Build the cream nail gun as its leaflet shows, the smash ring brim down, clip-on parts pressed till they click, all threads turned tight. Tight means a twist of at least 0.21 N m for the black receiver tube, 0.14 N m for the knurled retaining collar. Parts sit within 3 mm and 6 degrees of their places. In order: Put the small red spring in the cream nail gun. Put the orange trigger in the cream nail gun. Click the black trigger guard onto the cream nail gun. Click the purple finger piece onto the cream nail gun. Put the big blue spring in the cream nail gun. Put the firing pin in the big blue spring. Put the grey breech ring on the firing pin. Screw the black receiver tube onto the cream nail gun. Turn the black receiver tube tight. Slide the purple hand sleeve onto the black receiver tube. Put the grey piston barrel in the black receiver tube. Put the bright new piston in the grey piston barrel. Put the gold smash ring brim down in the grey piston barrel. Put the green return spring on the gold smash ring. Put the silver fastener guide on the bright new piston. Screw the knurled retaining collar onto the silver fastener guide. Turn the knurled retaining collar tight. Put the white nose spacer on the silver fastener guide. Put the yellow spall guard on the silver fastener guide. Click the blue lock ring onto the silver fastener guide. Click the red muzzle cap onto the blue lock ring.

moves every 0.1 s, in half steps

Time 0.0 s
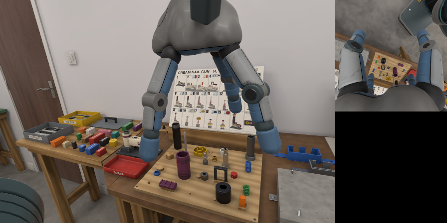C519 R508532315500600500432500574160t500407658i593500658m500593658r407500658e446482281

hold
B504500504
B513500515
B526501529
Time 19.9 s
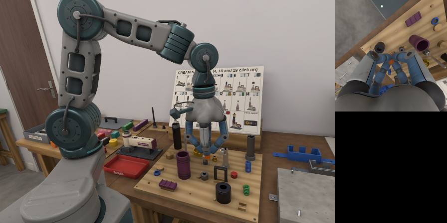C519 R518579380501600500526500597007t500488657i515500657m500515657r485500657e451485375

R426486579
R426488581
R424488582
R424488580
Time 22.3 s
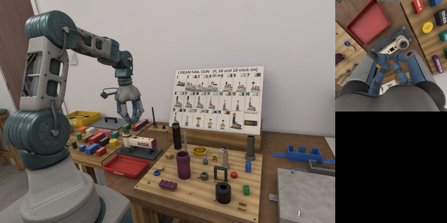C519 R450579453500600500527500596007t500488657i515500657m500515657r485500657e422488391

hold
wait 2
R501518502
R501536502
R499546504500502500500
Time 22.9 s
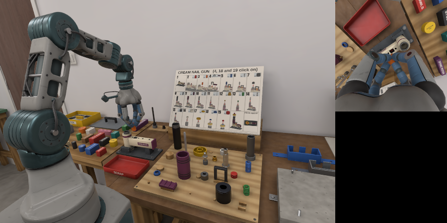C519 R450584453500600499527501596007t500488657i515500657m500515657r485500657e423489392

R499544502
R500536500
R500524500t500506497i489501494m500489495
R500518500
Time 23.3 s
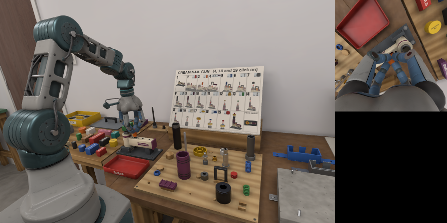C519 R450590453500600500528500596007t500488657i515500657m500515657r485500657e424491395

R500516500
R502516501
R502514499
R500510500i489501494r511501494
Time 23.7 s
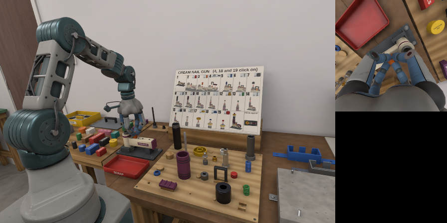C519 R450594453500600500528500596007t500488657i515500657m500515657r485500657e424492396

hold
R500500500
hold
hold
Rt500503498i494500497m500494497r505500497
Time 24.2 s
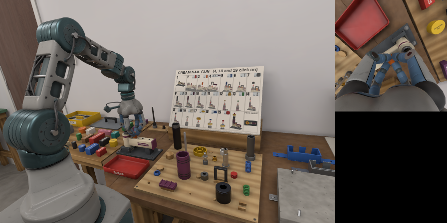C519 R450594453500600500528500596007t500488657i515500656m500515657r485500657e424492397

R500502500t500500499i500500501m500501500r500500501
Rt500498500i502500500m500502500r498500500
Rt500496500i504500500m500504500r496500500
Rt500490500i508500499m500508499r492500499
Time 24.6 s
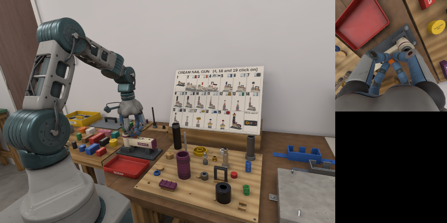C519 R450594453500600500528500596014t500485657i519500657m500518657r482500657e424492397

Ri508500500m500507500r492500500
Ri503500500m500504500r496500500
Rt500498501i502500502r499500501
R500490500t500499501i502500502
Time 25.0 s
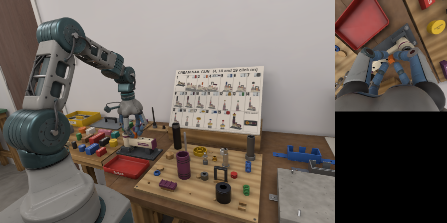C519 R450594453500600500528500596027t500477657i522500657m500523657r476500657e425492397

R502470499i503500502
R509454494500498500500t500491500i511500500m500509500r491500500
R519448485500492500500t500491500i509500500
R536452470500486500500
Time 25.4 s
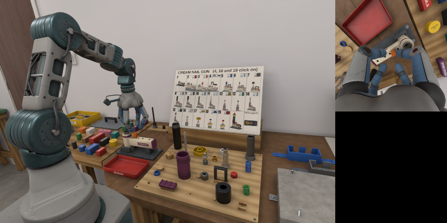C519 R453584451500600500524500597042t500469658i531500658m500530657r469500657e424489393

R554458455500486500500
R570466442500486500500
R578476434498484501500
R584484433498484501500e519496476
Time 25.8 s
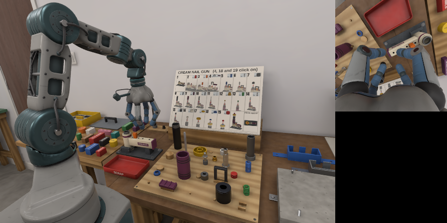C519 R467578439500600500513500599045t500468658i532500658m500532657r467500657e427486385

R584488433500484500500
R581492431500484500500
R583494431498486501500
R586496432498486501500
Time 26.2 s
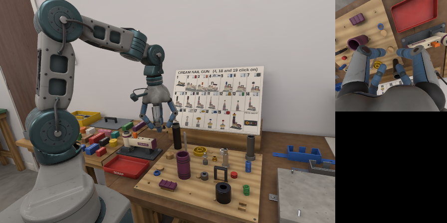C519 R485576424499600501501500600045t500468658i532500658m500532657r467500657e432485382

R584498433498484499500
R583500431499484498500
R583502431499484498500
R585502430500486500500
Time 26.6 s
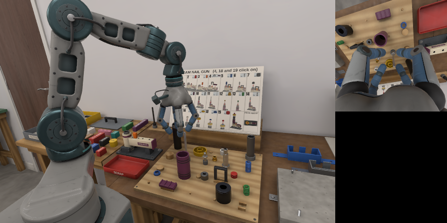C519 R503576410500600500489500599045t500468658i532500658m500532657r467500657e441485380

R586504432500486500500
R584510433499484498500
R582518433499484498500
R576526437498486499500
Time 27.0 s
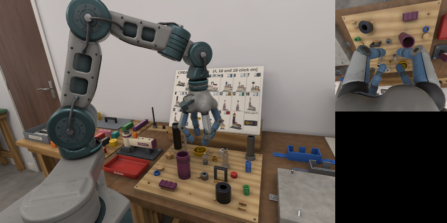C519 R520579395500600500478499598045t500468658i532500658m500532657r467500657e454486379

R570534442498486501500
R554540455500486500500e556522494
R537544469499486498500
R518540483499488498500
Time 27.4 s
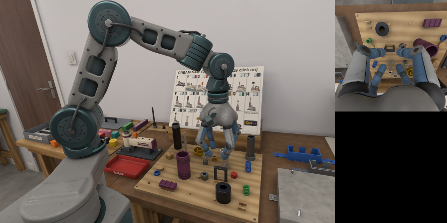C519 R531588386499600500468500595045t500468658i532500658m500532657r467500657e466490378

R507534494
R502524499
hold
hold
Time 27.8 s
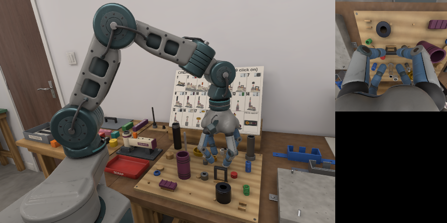C519 R531592386499600500467500594045t500468658i532500658m500532657r467500657e469492378

hold
R498516501
R498532499
R498540499
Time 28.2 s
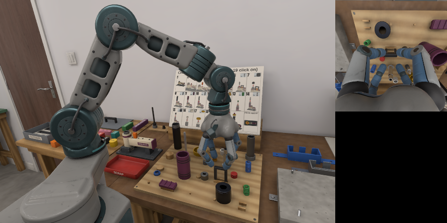C519 R531596386500600500467500594045t500468658i532500658m500532657r467500657e470493378

R500538500t500505500i494500500m500496500r505500500
R500530500
R500524500t500506500i494500500m500496500r505500500
Rt500506500i494500500m500496500r505500500
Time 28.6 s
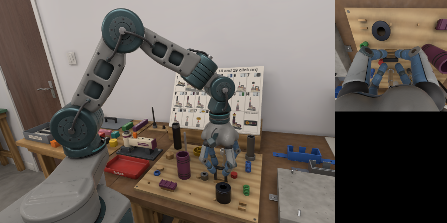C519 R531602386499600500467500594036t500474658i526500658m500528657r472500657e473495378

R500504500t500506500i494500500m500496500r505500500
Rt500506500i494500500m500496500r505500500
Rt500506500i494500500m500496501r505500500
Rt500506500i494500500m500496501r505500500
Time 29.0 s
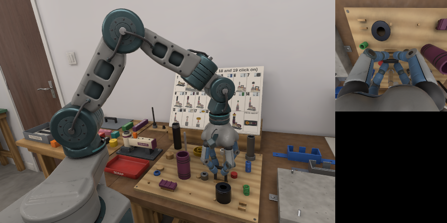C519 R531602386500600500467500594024t500481658i519500658m500524658r478500658e473495378

Rt500506500i494500500m500495500r505500500
Rt500500499i496500500m500497500r500500499
Rt500506496i491500495m500491495r509500495
Rt500512493i483500490m500482491r518500491
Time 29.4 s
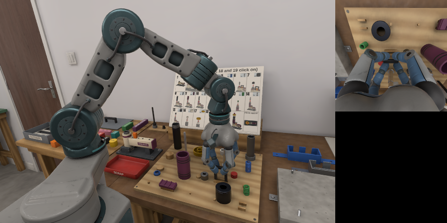C519 R531602386500600500467500594019t500483657i516500658m500521658r479500657e473495378

R500488500t500516492i477500486m500477487r524500488
R498464501i479500487
R491438506
R480418518m500479489
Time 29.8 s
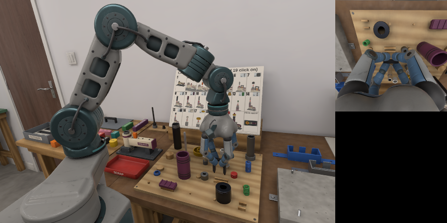C519 R530593387500600500467500594017t500484657i515500657m500520657r481500657e469492378

R463412532
R447418543
R435432552
R429444560
